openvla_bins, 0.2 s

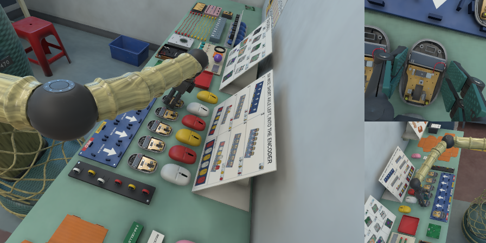R -43 -105 889, -41 50 76, 35 -68 64, 63. Camera 632, 13 -65 -75

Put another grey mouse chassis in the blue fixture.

128 123 123 128 128 128 130
